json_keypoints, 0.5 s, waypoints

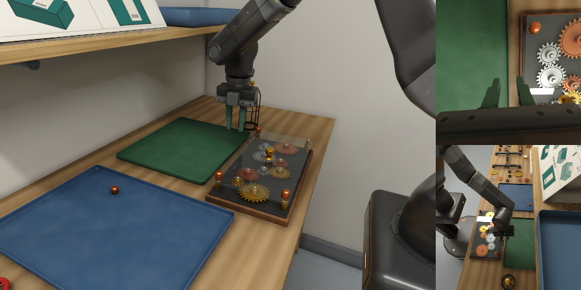R 548 -245 99, 0 -3 -100, -100 -8 0, 28. Camera 263 483 428, 38 -81 -45, -90 -44 4
{"arm": {"points": [547.5, -240.8, 218.9, 571.5, -243.0, 98.9, 524.0, -246.6, 99.0]}}

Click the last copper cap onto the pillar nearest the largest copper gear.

{"arm": {"points": [635.5, -58.7, 182.5, 660.9, -63.4, 63.0, 614.6, -74.9, 63.1]}}
